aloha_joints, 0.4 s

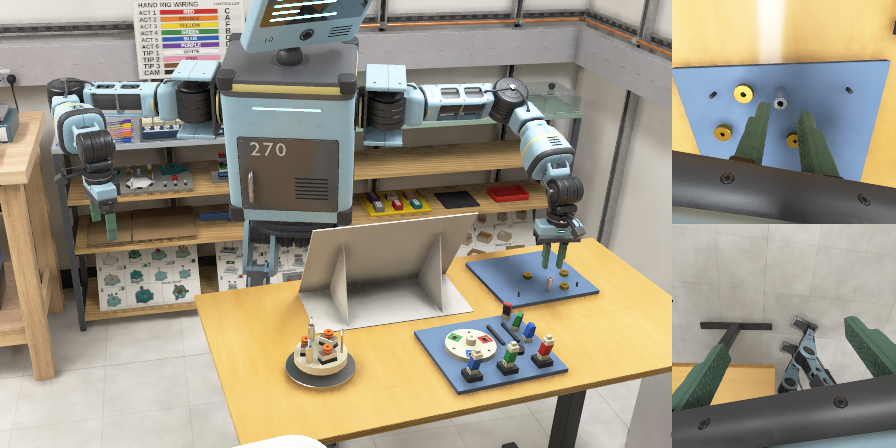R joints 99 92 -91 129 -94 86 91, 304 -431 225, 0 -1 -100, -81 -58 1, 110. L joints 91 109 -109 89 -85 59 -15, 183 701 102, 1 0 -100, 10 -99 0, 27. Torso joints 495. Base. Camera 1931 186 1074, -89 -3 -45, -4 100 2
[1.595, 1.895, -1.910, 1.560, -1.488, 1.034, -0.267, 0.25, 1.724, 1.613, -1.584, 2.245, -1.634, 1.508, 1.583, 1.00, 0.495, 0.000, 0.000, 0.000]

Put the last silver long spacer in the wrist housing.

[1.585, 1.881, -1.949, 1.536, -1.471, 0.986, -0.284, 0.25, 1.724, 1.612, -1.585, 2.245, -1.634, 1.508, 1.583, 1.00, 0.495, 0.000, 0.000, 0.000]
